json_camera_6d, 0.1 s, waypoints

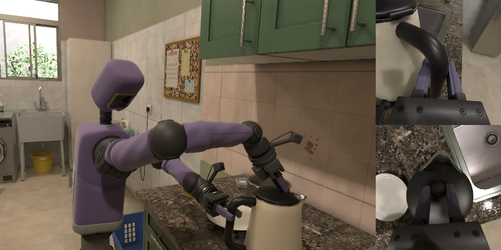R 251 162 749, 55 79 27, 22 17 -96, 23. L 122 241 750, 60 32 -73, -78 6 -62, 23. Camera 494, 4 -99 -16
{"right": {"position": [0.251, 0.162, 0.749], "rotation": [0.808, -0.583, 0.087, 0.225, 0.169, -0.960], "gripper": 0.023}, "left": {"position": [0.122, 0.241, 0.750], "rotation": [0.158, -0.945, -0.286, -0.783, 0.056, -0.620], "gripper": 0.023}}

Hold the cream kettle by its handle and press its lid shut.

{"right": {"position": [0.251, 0.163, 0.749], "rotation": [0.812, -0.577, 0.089, 0.222, 0.165, -0.961], "gripper": 0.000}, "left": {"position": [0.121, 0.241, 0.750], "rotation": [0.156, -0.943, -0.293, -0.781, 0.064, -0.621], "gripper": 0.000}}
